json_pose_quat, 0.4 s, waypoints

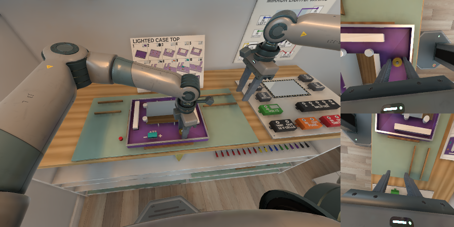R 518 -396 172, 0 0 -100, 100 -5 0, 50. L 449 -122 35, 0 0 -100, -99 -10 0, 42. Base. Camera 131 -15 574, 63 -10 -77, -15 -99 0
{"right": {"position": [0.518, -0.396, 0.172], "rotation": [0.001, -0.725, -0.689, -0.001], "gripper": 0.050}, "left": {"position": [0.449, -0.122, 0.035], "rotation": [0.000, -0.742, 0.671, 0.003], "gripper": 0.042}, "base": [0.000, 0.000, 0.000]}

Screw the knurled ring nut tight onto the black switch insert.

{"right": {"position": [0.518, -0.396, 0.171], "rotation": [0.003, -0.725, -0.689, 0.002]}, "left": {"position": [0.450, -0.121, 0.036], "rotation": [0.000, -0.968, 0.252, 0.002]}}
